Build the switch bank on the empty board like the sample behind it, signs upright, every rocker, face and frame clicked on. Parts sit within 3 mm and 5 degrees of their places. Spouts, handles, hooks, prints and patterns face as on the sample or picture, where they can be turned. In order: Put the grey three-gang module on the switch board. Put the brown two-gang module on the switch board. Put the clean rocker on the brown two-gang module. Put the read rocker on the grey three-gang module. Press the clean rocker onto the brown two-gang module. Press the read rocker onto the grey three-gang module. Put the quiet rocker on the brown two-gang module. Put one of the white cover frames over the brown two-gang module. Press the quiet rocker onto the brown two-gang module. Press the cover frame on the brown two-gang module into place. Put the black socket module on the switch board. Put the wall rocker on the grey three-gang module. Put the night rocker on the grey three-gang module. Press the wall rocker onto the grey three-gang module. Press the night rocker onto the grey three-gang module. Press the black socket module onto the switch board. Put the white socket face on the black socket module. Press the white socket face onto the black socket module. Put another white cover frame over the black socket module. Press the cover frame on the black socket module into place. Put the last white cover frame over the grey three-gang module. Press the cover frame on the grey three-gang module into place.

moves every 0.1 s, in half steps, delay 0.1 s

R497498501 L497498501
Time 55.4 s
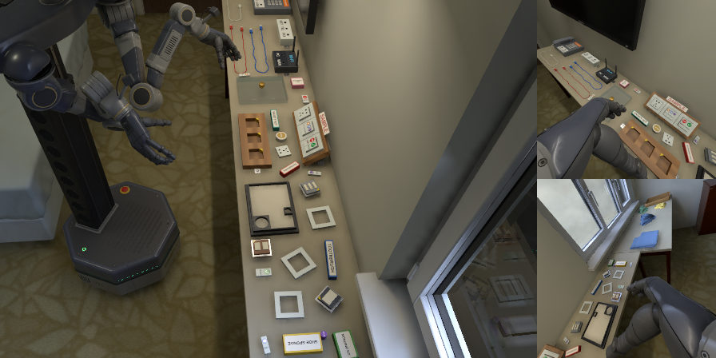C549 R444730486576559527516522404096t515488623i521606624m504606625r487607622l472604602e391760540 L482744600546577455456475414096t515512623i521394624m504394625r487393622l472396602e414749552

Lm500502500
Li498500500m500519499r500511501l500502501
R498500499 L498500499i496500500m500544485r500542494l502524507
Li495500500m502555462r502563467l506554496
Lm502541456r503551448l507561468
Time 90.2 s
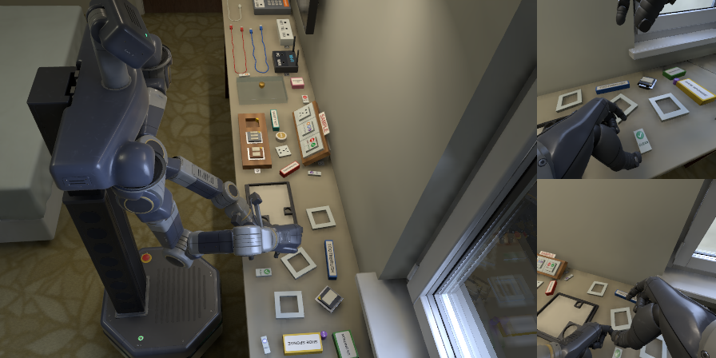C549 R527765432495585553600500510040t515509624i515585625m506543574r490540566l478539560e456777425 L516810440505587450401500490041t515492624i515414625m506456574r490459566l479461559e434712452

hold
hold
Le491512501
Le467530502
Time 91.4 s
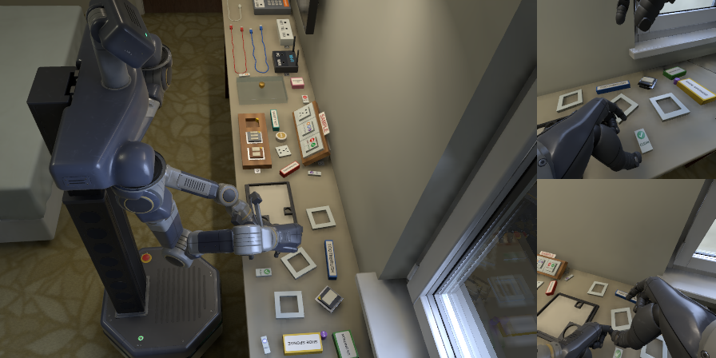C549 R527765433495585553600500510040t515509624i515585625m506543574r490540566l478539560e456777425 L516810440505587450401500490041t515492624i515414625m506456574r490459566l479461559e416736460

Le475558538
hold
Le496514509
L498498499
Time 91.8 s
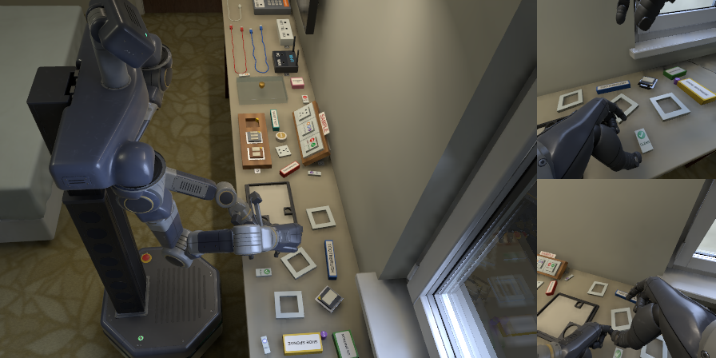C549 R527765433495585553600500510040t515509624i515585625m506543574r490540566l478539560e455777425 L516810440505587450401500490041t515492624i515414625m506456574r490459566l479461559e412744465

hold
hold
L498504499
L498514493
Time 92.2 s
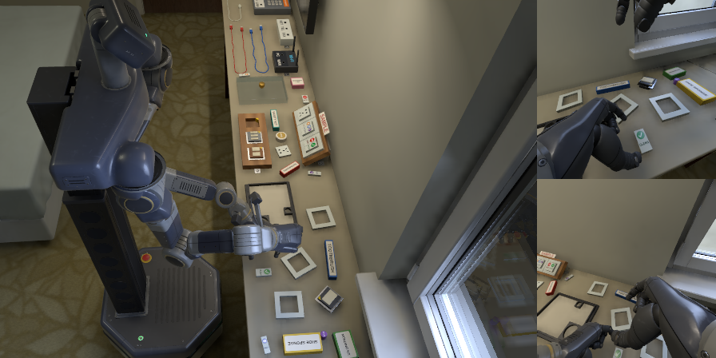C549 R527765433495585553600500510040t515509624i515585625m506543574r490540566l478539560e456777425 L516810439505587450401500490041t515492624i515414625m506456574r490459566l479461559e412744465

L499526487
L498534482
L499536480
L499534480
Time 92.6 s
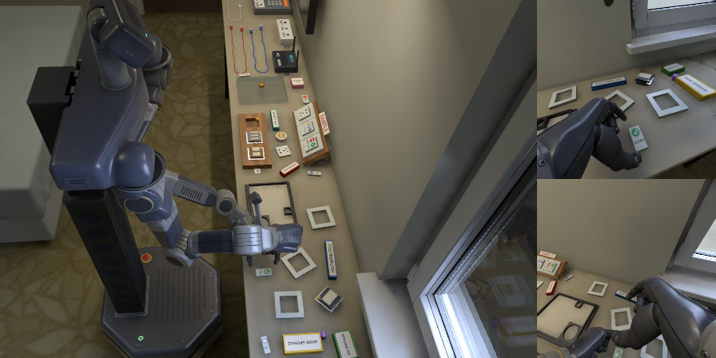C549 R527765433495585553600500510040t515509624i515585625m506543574r490540566l478539560e456777425 L516817435505587450401500490041t515492624i515414625m506456574r490459566l479461559e414746466

L499526485
L500518489
L500512496
L499506497
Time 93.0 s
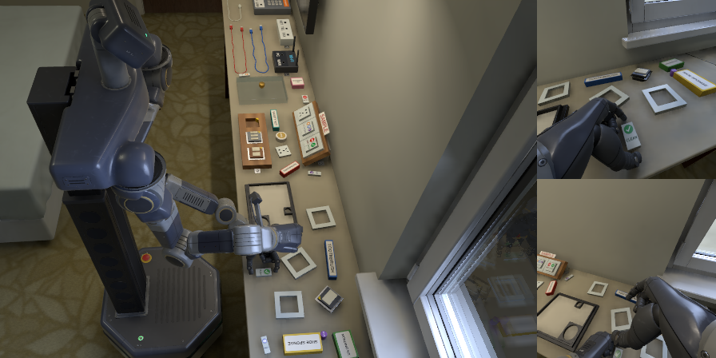C549 R527765433495585553600500510040t515509624i515585625m506543574r490540566l478539560e456777425 L516822433505587450401500490042t515492624i515414625m506456574r490459566l479461559e417747466

L498502499
hold
L496502499t500495500i501505500
Lt500487500i501513500
Li500512500
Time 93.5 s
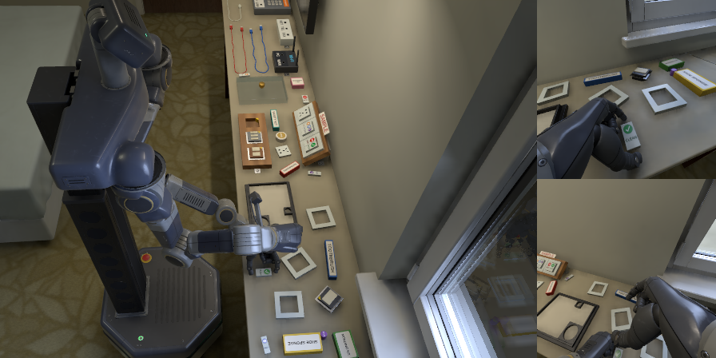C549 R527765433495585553600500510040t515509624i515585625m506543574r490540566l478539560e456777425 L516822433505587450401500490040t516492624i515416625m506456574r490459566l479461559e417747466

Lt499496500i500503500
Lt499492499i501508499m500500497r500500498l500500498
Lt500485498i502515498r500500497l501500497
Lt500484497i502516497m500500497
Lt499481497i501517497m500500497r500500497l501499497
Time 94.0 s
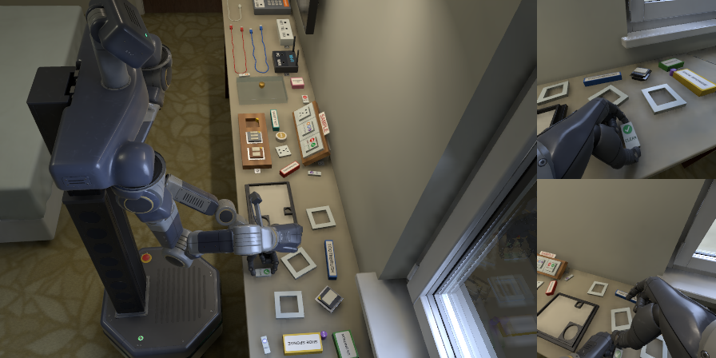C549 R527765433495585553600500510040t515509624i515585625m506543574r490540566l478539560e456777425 L516822432505586450401500490029t517485624i516425625m506456572r490459564l479461557e417747466

Lm500500497r500500497
Lm500500497l500500498
Lt500481497m500500497r500500497l500500498
R497500501t500499500i500501500
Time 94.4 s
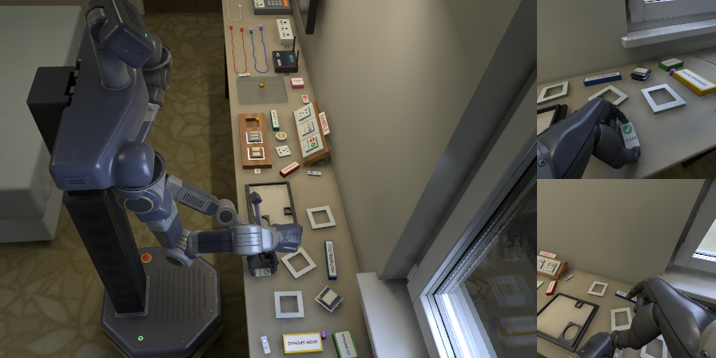C549 R527765433495585553600500510040t515509624i515585625m506543574r490540566l478539560e456777425 L516822432505586450401500490028t516484624i515425625m506456568r491460560l479460554e417747466

R497504497498494499500 L499496502m500500497r499500497l500499498
R497508490498488499500 L499490504
R497514480496480499500 L498476512m500500497r500499498l500499498
R497520469494474500500 L495462524
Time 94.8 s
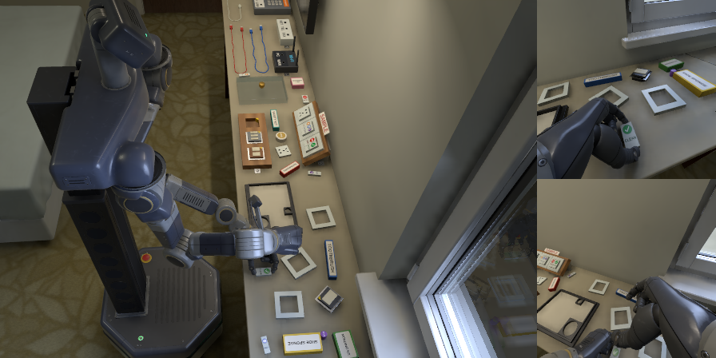C549 R527767430491586551598500518041t515508624i515585625m506543574r490540566l478539560e458777425 L516819433505587450401500490028t516484624i515424625m506456565r490459558l479459552e416746465

R494526464492468499500 L494452543
R493528461491464496500 L494448560t501482497m500499499r499499499l500499500e482496502
R495528462491464496500e521492472 L495452581e491490495
R497528463491464495500e509494448 L494458596500502500500e500492496
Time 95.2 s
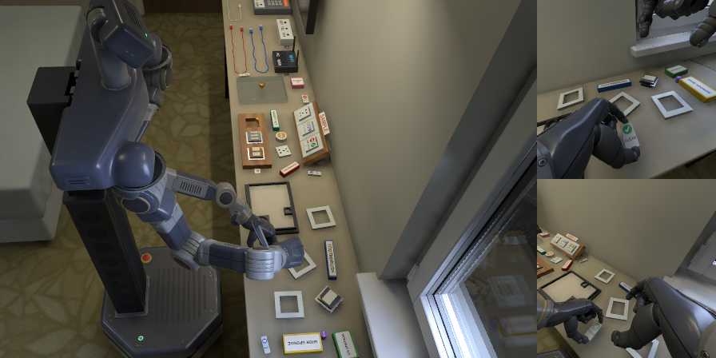C549 R526774421480589541590500543041t515508624i515585625m506543574r490540566l478539560e463775420 L515809446506587450401500489029t516484624i515424625m506455563r490458556l478458551e412745465

R495530462491462495500e497496435 L492470606r500499499e510500497
R493530461493464495500e496494432 L492480610e527498491
R491530460493464495500e496490437 L492488610e546492485
R493530461494464493500e497488441 L492494610e563492485
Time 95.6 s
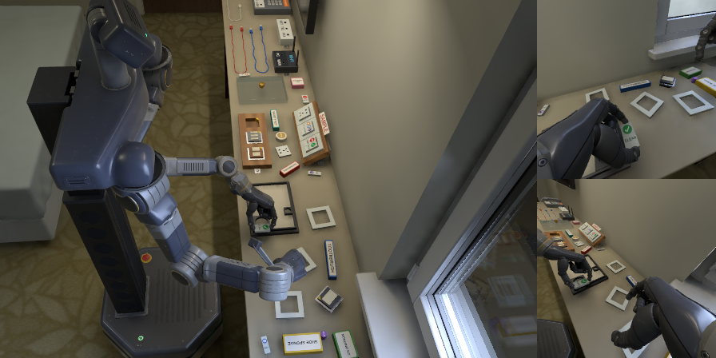C549 R525781411473592530574500567041t515508624i515585625m506543574r490540566l478539560e463773406 L514804470505587450400500490029t516484624i515424625m506455563r490457556l478458551e417744464

R493530461494464493500e497486445 L494498613e566510499
R493530461495464492500e498484450 L494498613e558536522
R493528461495464492500e499482452 L492500612e550554538
R491528460495464492500e502480454 L491500614
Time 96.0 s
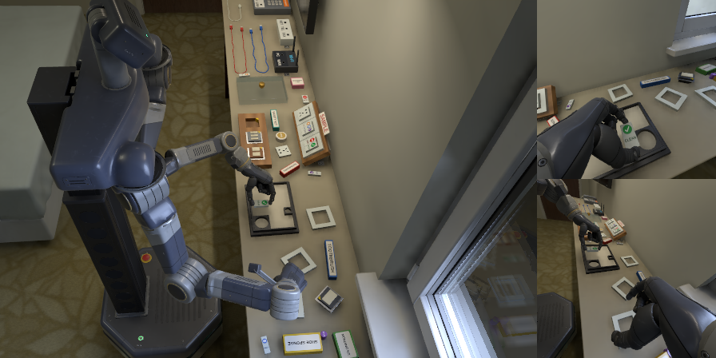C549 R524788402472594518553500585041t515508624i515585625m506543574r490540566l478539560e462770395 L513804494505587450400501490029t516484624i515424625m506455563r490457556l478458551e429750467

R491528460495464492500e503480458 L491500614
R493528461495464490500e504480461 L492500612
R493528461497464490500e505478463 L494500611
R491528460497464490500e508478469 L494500611
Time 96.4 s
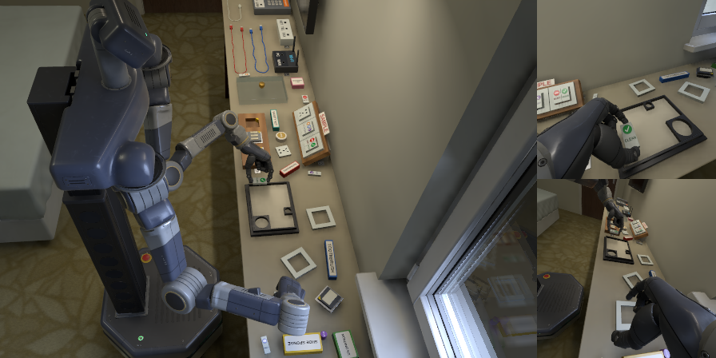C549 R522795392474596508528500596041t515508624i515585625m506543574r490540566l478539560e463765386 L512804519505587450400500490029t516484624i515424625m506455563r490457556l478458551e439763482

R491530460497464490500e509478471 L491502608
R491530460497462490500e508476467 L491504603
R491528460499462491500e507470460 L494506596
R491528460499464491500e505466459 L493508585
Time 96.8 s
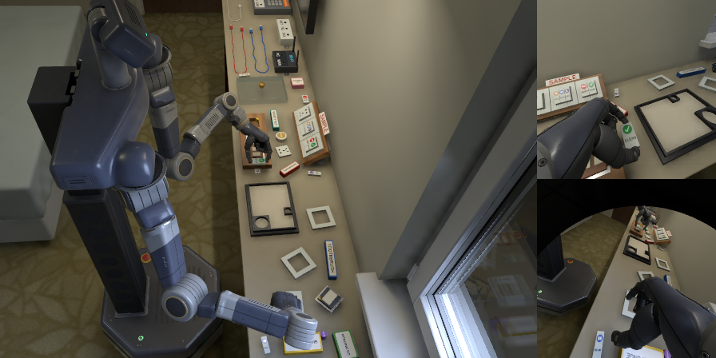C549 R521801383479598500499500600041t515508624i515585625m506543574r490540566l478539560e464760379 L511804541505587450400500491029t516484624i515424625m506455563r490457556l478458551e443774503

R491528460501466492500e509472471 L493510570e505516566
R492524465501470492500e511480483 L494510555
R494516476500478494500 L496508539
R497510486500486496500 L499502525
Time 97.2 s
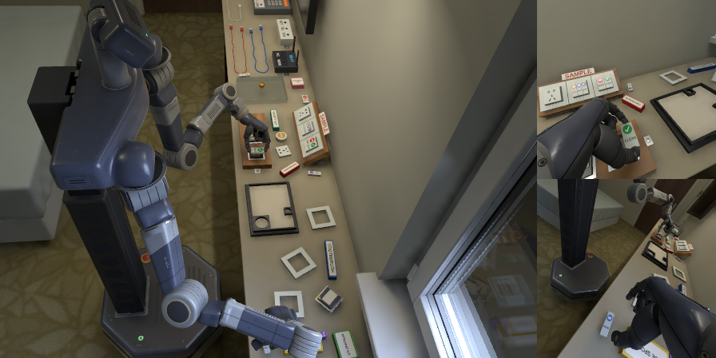C549 R520807375485599497478500597041t515508624i515585625m506543574r490540566l478539560e465755374 L510807554505586450400500490029t516484624i515424625m506455563r490457556l478458551e446776513

R498504493 L499500513
R498500499501498498500
R497498501 L497500501
hold
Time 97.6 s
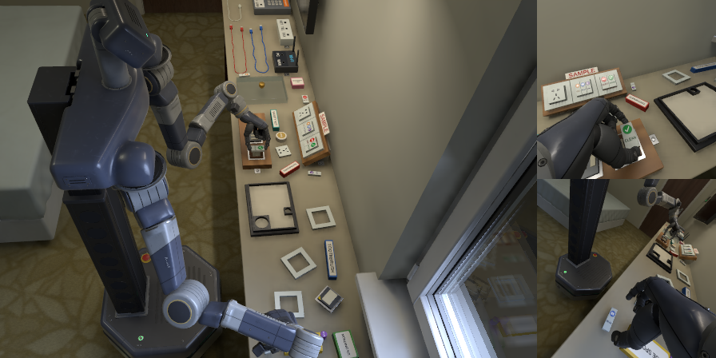C549 R520808374487599497474500597041t515508624i515585625m506543574r490540566l478539560e466755374 L510807555505587450400500490029t516484624i515424625m506455563r490457556l478458551e447775514

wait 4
L498500499
L499500497
L498500499
hold
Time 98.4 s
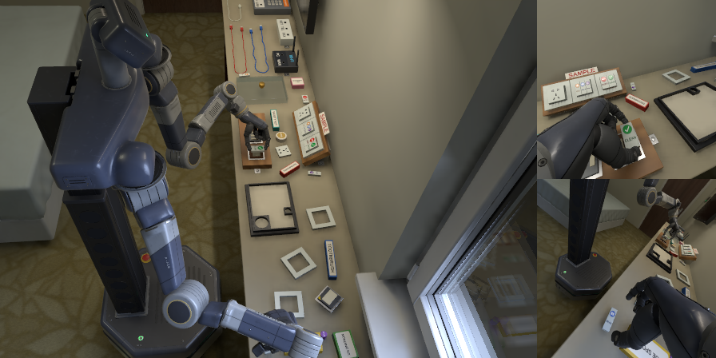C549 R520808374487599497475500597041t515508624i515585625m506543574r490540566l478539560e466755374 L510807555505587450400500490029t516484624i515424625m506455563r490457556l478458551e447775514

hold
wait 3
R497510501 L496506500
R494524500 L492512499
R492540499 L494510498502500501500
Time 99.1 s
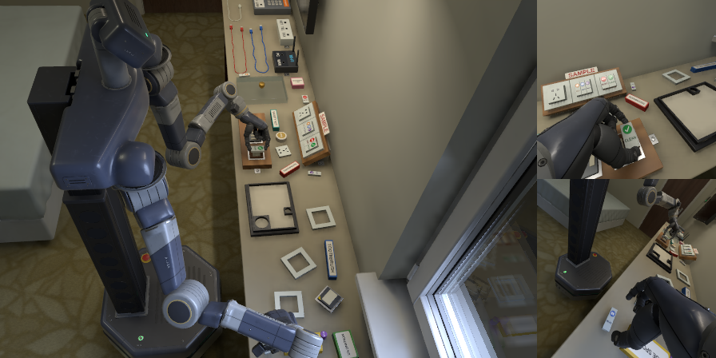C549 R520809374487599497475500597041t515508624i515585625m506543574r490540566l478539560e466755374 L509808555505587450400500490029t516484624i515424625m506455563r490457556l478458551e446776514

R493548497498502499500 L496508499
R493544497 L497510501500500500500
R494534500 L497514501
R496522500 L497514501
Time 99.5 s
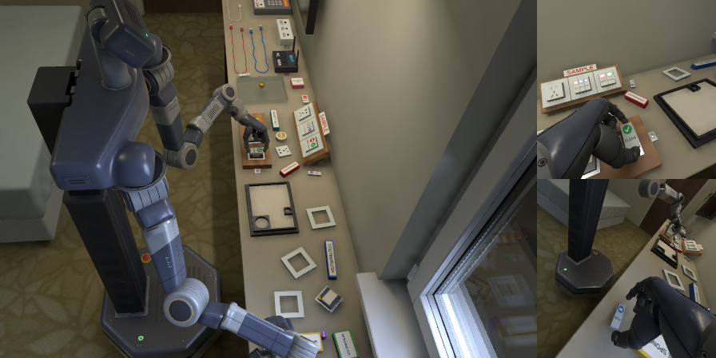C549 R518819373486599496476500597041t515508624i515585625m506543574r490540566l478539560e466757376 L509810554505587451400500490029t516484624i515424625m506455563r490457556l478458551e444776514

R496512500t500504500i500496500 L497512501
R496504500t500511500i500488500 L500508500
R497502501 L500504500
Rt500510500i500495500 L498502499
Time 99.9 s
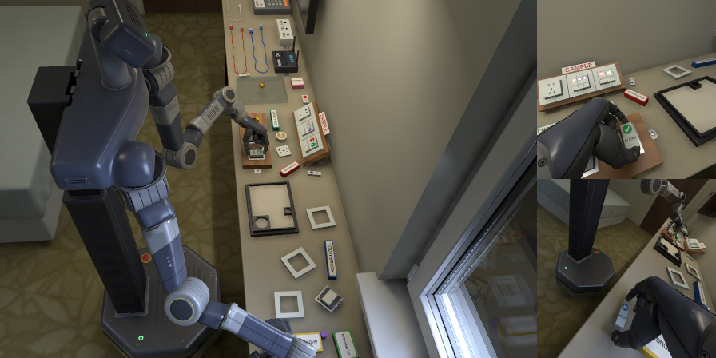C549 R518821373487599496475501597034t515512625i515578626m506543574r490540566l478539560e466757376 L509813554505587451400500490029t516484624i515424625m506455563r490457556l478458551e444776514

Rt501500500i501497500
Rt500506499i501491498m500500498r500501498l501500498
Rt501513498i502484497m500500497r500500497
Rt501516498i502483497m500500497l501500497
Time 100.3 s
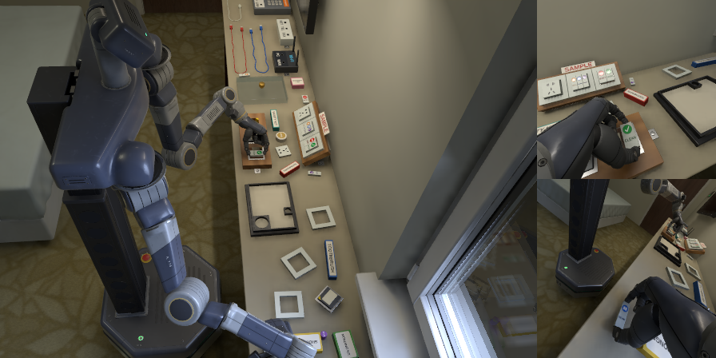C549 R518821373487599496475501597031t515513624i515575625m506543573r490540565l479539559e466757376 L509813554505587451400500490029t516484624i515424625m506455563r490457556l478458551e443776514

Rt501519497i502483497m500500497r500500497
Rm500500497r500500497l501500497
Rm500500497r500500497
Rm500500497r500500497l500500498 Lt501486498i501513498
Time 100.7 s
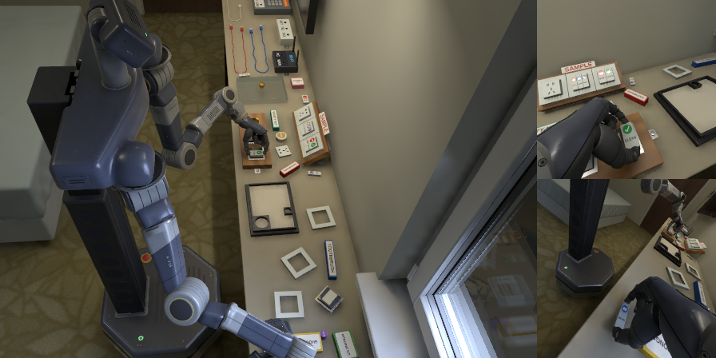C549 R518821373487599496475501597030t515514624i515573625m506543569r490540561l479539556e466757376 L509813554505587451400500490029t516484624i515424625m506455563r490457556l478458551e443776514

Rm500500497r500500497l500500498 Lt500495500i500504500
Lt500501500i500499500
Rm500500497r499501498l500501498 Lt500502500i500498500
Lt500503500i500497500
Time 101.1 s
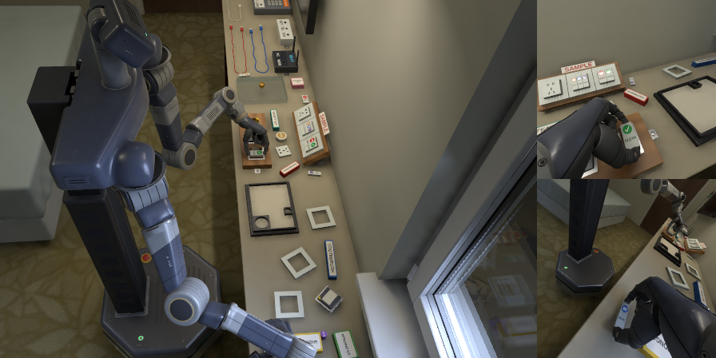C549 R518821373487599496475501597030t515514624i515574625m506543566r490540558l479540553e466757376 L509813554505587451400500490031t516485624i515422625m506455563r490457556l478458551e443776514

Lt500504500i500496500
Rm500501498r500501499l500501499 Lt499505500i500495500m500501505r500500503l501502503
Lt499503500m500502507r500501504l500501503
Lm500501509r500502507l501502505
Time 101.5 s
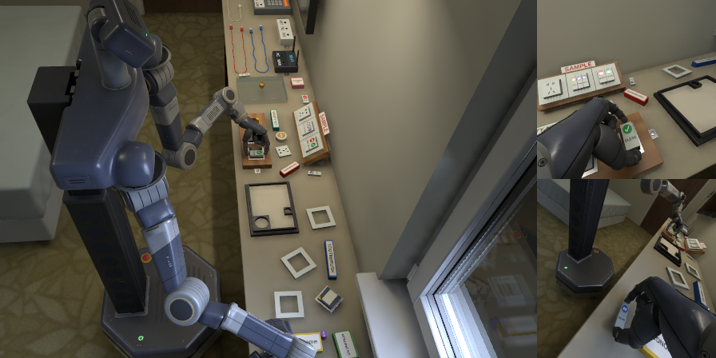C549 R518821373487599496475501597030t515514624i515574625m506544563r490541557l478541552e466757376 L509813554505587451400500490038t515490625i515417625m506457567r490458558l478459553e443776514

Rm500501500r500502499l500501499 Lm500500506r500501504l500501503
L499498502m500499504r500500504
R497496503 L499494502r500500502l500500502
R497490503 L498488499r500500502
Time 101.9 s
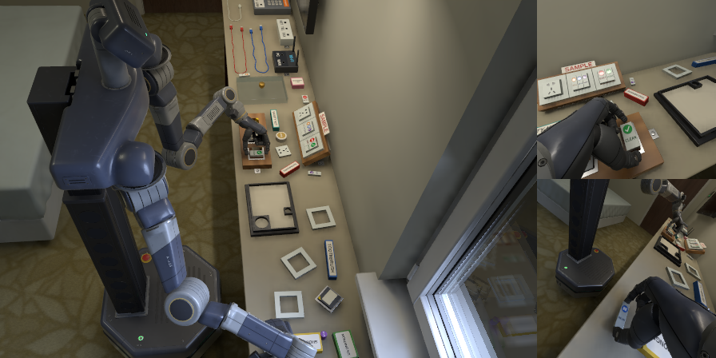C549 R518821373487599496475501597030t515514624i515574625m506545563r490543556l478542551e466757376 L509813555505587451400500490039t515490625i515417625m506456573r490459564l478460557e444776514

R497478501 L498482499m500500501r500500502
R497468501 L497482501l500500502
R497464501 L498490499506500500500r500501501
R497466501 L499496497515500501500t500496500i500504500r500501501l501501501
